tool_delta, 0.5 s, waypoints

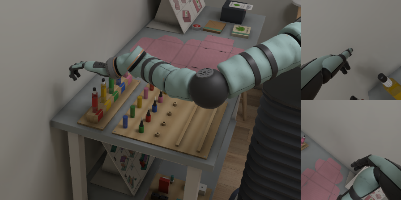R 300 342 1405, 0 100 0, -87 0 50, 81, tips 13 -10 103, 18 89 104, 3 90 105. L -172 645 1035, -45 89 10, 87 46 -20, 0, tips 54 -81 67, 20 -68 88, 4 -71 93. Base. Camera 765, 3 56 83, 100 -5 0

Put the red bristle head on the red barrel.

R500499500500500500500 L485535427462511546500t501500499i500500500m500500500 B500500500
